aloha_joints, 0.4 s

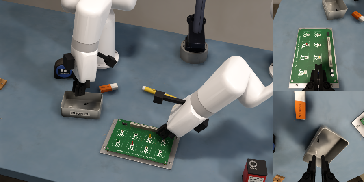R joints -8 -32 7 174 -7 33 -117, 319 -361 84, 8 -13 -99, 86 51 0, 12. L joints -13 44 55 120 -8 18 -65, 450 -92 62, -11 -56 -82, -98 19 0, 1. Camera 1351 -144 996, -75 -3 -66, -8 100 4
[-0.225, 0.774, 0.962, 2.098, -0.133, 0.322, -1.129, 0.01, -0.147, -0.551, 0.123, 3.032, -0.122, 0.571, -2.049, 0.13]

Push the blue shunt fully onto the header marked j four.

[-0.194, 0.751, 0.938, 2.092, -0.138, 0.331, -1.103, 0.00, -0.147, -0.549, 0.123, 3.029, -0.121, 0.572, -2.049, 0.13]
